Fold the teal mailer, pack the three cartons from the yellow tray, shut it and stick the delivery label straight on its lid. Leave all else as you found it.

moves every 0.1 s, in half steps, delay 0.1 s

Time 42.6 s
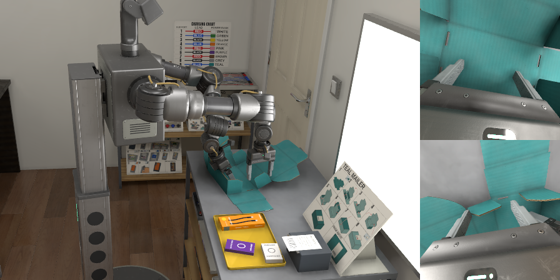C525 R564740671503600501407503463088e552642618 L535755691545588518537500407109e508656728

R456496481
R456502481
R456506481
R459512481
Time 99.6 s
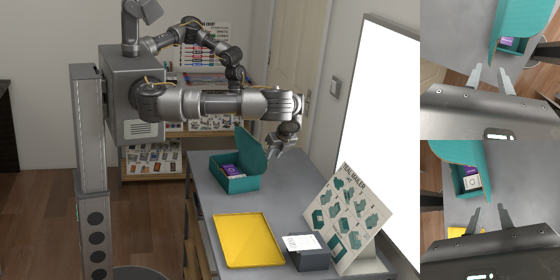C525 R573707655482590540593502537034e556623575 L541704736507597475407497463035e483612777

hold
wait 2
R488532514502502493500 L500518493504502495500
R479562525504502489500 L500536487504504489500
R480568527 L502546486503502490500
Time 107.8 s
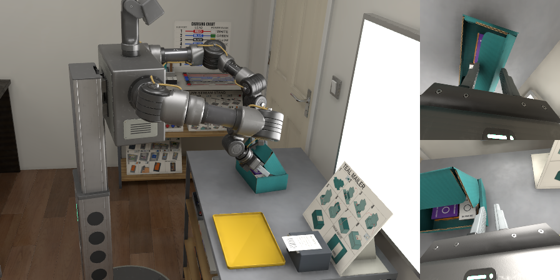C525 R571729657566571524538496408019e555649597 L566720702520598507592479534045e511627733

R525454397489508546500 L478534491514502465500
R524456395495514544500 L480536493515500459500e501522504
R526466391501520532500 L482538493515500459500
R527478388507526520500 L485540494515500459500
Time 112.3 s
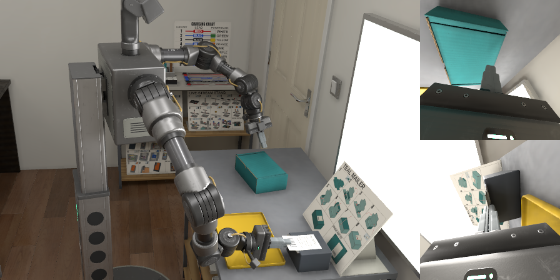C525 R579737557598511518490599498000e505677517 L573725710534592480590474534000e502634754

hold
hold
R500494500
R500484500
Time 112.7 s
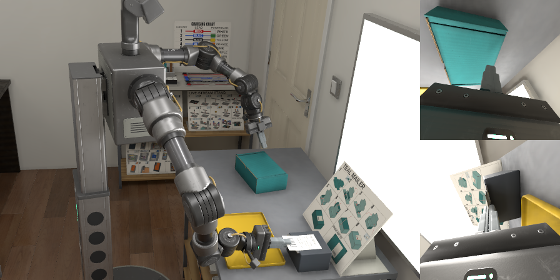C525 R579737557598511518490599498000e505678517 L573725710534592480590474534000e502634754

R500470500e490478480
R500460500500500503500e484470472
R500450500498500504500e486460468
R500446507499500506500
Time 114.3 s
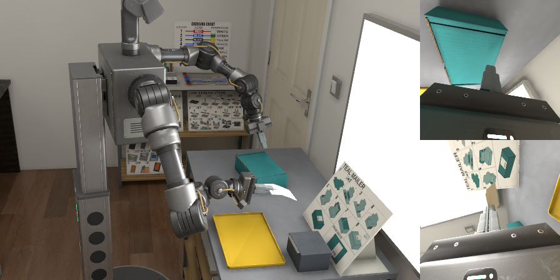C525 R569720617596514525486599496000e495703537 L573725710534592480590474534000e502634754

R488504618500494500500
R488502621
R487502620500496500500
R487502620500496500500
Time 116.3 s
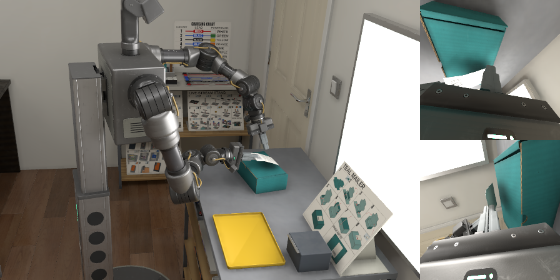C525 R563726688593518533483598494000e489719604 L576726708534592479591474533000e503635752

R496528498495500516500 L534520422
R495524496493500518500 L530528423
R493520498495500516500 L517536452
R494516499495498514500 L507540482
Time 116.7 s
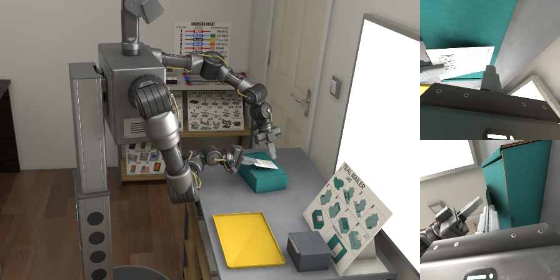C525 R562732687590529532473596490000e488719605 L583731693534592479591474533000e509640736

R496510501496500508500 L500538503
R498504501498500504514 L498532501
L500516500
R495500496
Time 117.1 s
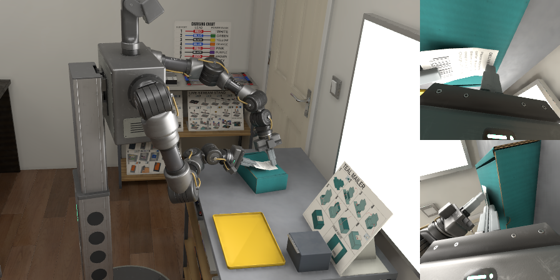C525 R561734687588535532467594488000e487719605 L583737693534592479591474533000e509646732

R481500491
R466500485
R457492472
R455484456498500501500 L502508499
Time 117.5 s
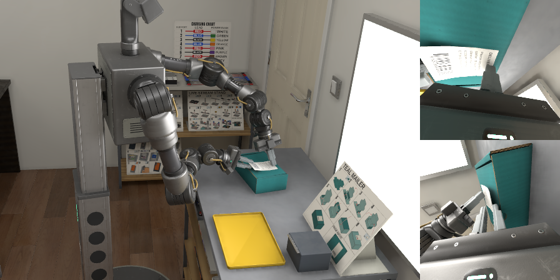C525 R556733685588535532468594488014e485720604 L583737693534592479591474533000e509646732

R472476439498500504500e455516459 L500496500
R495474426498500504510e461512451 L495484496
R512472422498502504500 L468486487e494480532
R516472421500502503523 L441494477e491482542
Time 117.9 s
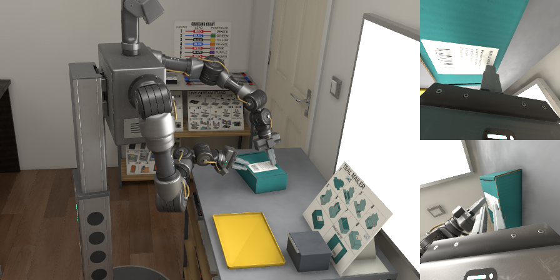C525 R552729672587537532465593487020e477723595 L582735692534592479591474533000e509645733

R519474421498500504500 L447514482
R520476423498500504513 L475522493
R524476422 L493522498
R523478423500500503508 L500508500
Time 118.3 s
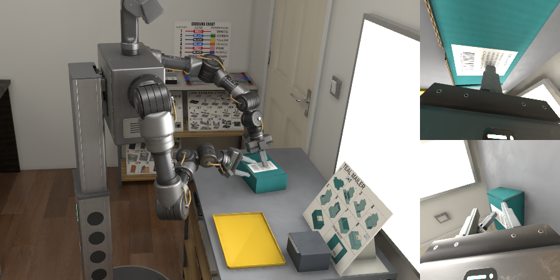C525 R555724658586540532463592486050e480723583 L574737689534592479591474533000e508644738

R520482433498500504500 L500496500
R516486448 L493484498
R511490467e518490467 L468484487
R505494479 L443494480
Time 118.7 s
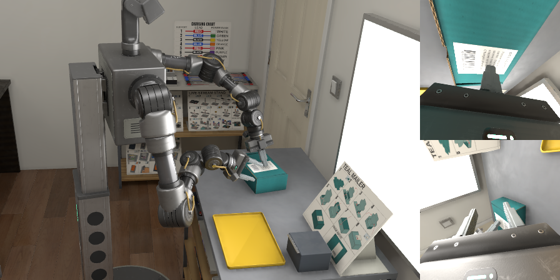C525 R559720643585542531461591485058e483721570 L573735689534592480591474533000e508644739

R502496489 L450512483
R500498497500500500503 L477524492
L496522498
hold
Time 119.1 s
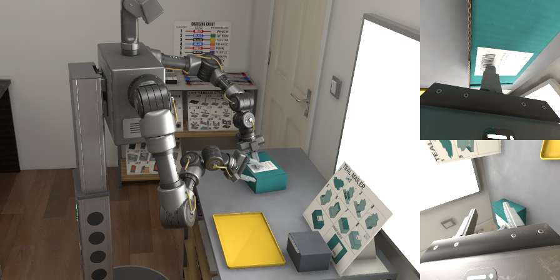C525 R559719641585542531461591485058e485719567 L565738686534592479591474533000e506645742

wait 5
R503502500
hold
R503502500
R503502500
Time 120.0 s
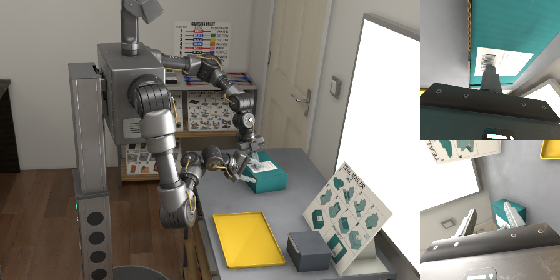C525 R560719641585542531461591485061e485719567 L565738686534592479591474533000e506645743

hold
L500506500
L500488500
L501466504501500502521
L498438524504498502500e500446517
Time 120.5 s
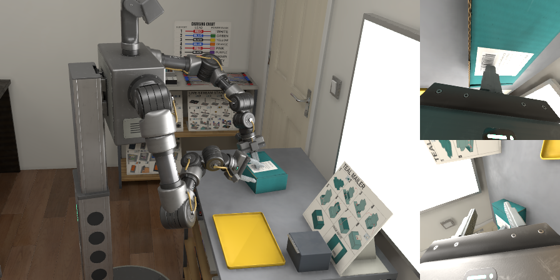C525 R560719641585542531461591485061e485719567 L564737686534592479591474533000e506645743

L489422546510498503540e496428528
L486414558512498503500e493422530
L486418558512496506524
L491426552511496504500
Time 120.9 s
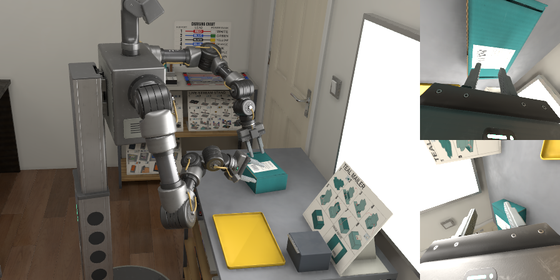C525 R560719641585542531461591485061e485719567 L563723693533593485591473533043e505632748

L493444540509498506504
L495462526
L496476515504498502500
L498490507
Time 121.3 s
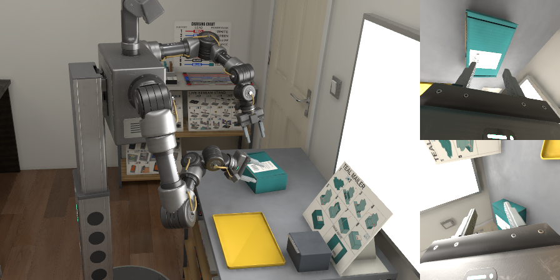C525 R560719641585542531461591485061e485719567 L561710702530595491591474533060e503622751

L500496503
hold
hold
hold
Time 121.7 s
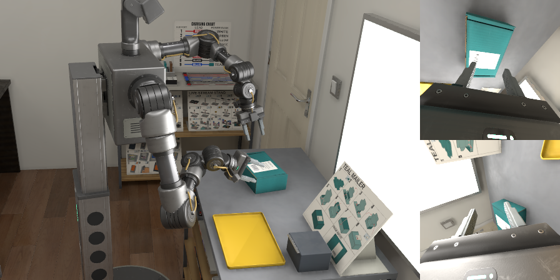C525 R560719641585542531461591485061e485719567 L561709703530595492591474533060e503621752

hold
hold
hold
hold
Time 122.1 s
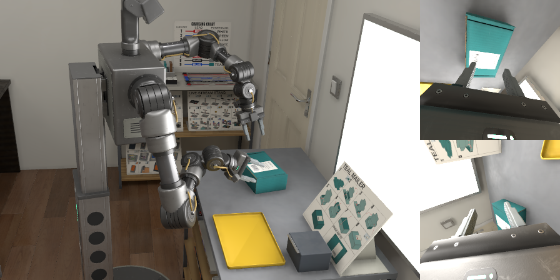C525 R560719641585542531461591485061e485719567 L561709703530595492591474533060e503621752

hold
hold
hold
hold
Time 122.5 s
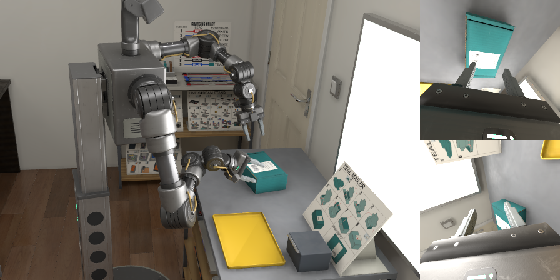C525 R560719641585542531461591485061e485719567 L561709703530595492591474533060e503621752

done
